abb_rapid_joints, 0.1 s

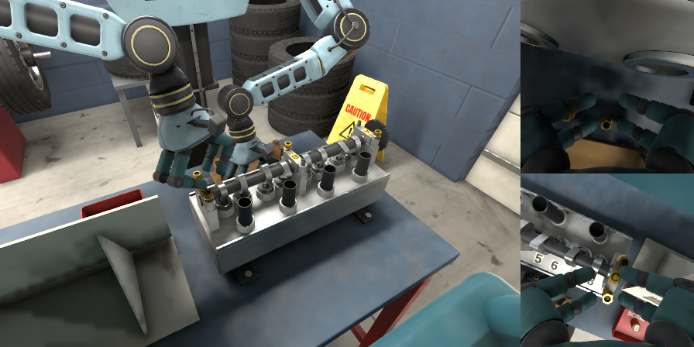R joints 91 45 -111 119 -114 62 -33, 444 -114 176, 27 12 -96, 41 -91 0, 26, tips 19 -21 109, 19 21 109, -19 21 109, -19 -21 109. L joints 46 22 -101 104 -155 82 18, 328 37 0, 29 7 -96, 22 -98 0, 24, tips 19 20 109, 19 -20 109, -19 -20 109, -19 20 109. Torso joints 803. Base. Camera 796 -202 509, -66 35 -66, 48 88 0
T_ROB_R: MoveAbsJ [91.4,45.0,-111.2,119.1,-114.3,61.9,-32.7], vmax, fine, tool0;
T_ROB_R: g_MoveTo 25.9;
T_ROB_R: Set_thumb [18.6,-21.2,109.3];
T_ROB_R: Set_index [18.6,20.9,109.4];
T_ROB_R: Set_middle [-18.6,21.3,109.1];
T_ROB_R: Set_ring [-18.6,-21.1,109.0];
T_ROB_L: MoveAbsJ [45.6,22.2,-101.4,104.0,-155.0,81.5,18.0], vmax, fine, tool0;
T_ROB_L: g_MoveTo 23.8;
T_ROB_L: Set_thumb [18.6,20.0,108.7];
T_ROB_L: Set_index [18.6,-20.0,108.6];
T_ROB_L: Set_middle [-18.6,-20.1,108.9];
T_ROB_L: Set_ring [-18.6,20.3,108.9];
Set_torso [802.5];
Set_base [0.0,0.0,0.0];

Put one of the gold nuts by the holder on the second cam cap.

T_ROB_R: g_MoveTo 26.1;
T_ROB_R: Set_thumb [18.6,-20.6,109.1];
T_ROB_R: Set_index [18.6,21.0,109.3];
T_ROB_R: Set_middle [-18.6,21.3,109.3];
T_ROB_R: Set_ring [-18.6,-21.0,108.9];
T_ROB_L: MoveAbsJ [45.6,22.2,-101.4,104.0,-155.0,81.5,18.1], vmax, fine, tool0;
T_ROB_L: g_MoveTo 14.7;
T_ROB_L: Set_thumb [18.6,15.0,108.7];
T_ROB_L: Set_index [18.6,-15.0,108.6];
T_ROB_L: Set_middle [-18.6,-15.1,108.9];
T_ROB_L: Set_ring [-18.6,15.3,108.9];
Set_base [0.1,0.0,0.0];
